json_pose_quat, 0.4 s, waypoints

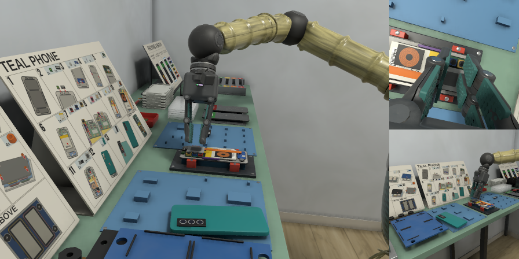R 624 222 69, -13 40 -91, 94 33 0, 20. Camera 309 859 338, 42 -84 -34, -89 -46 4
{"arm": {"position": [0.624, 0.222, 0.069], "rotation": [0.174, -0.565, -0.796, -0.126], "gripper": 0.020}}

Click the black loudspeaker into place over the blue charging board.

{"arm": {"position": [0.640, 0.177, 0.075], "rotation": [0.146, -0.714, -0.666, -0.159], "gripper": 0.027}}
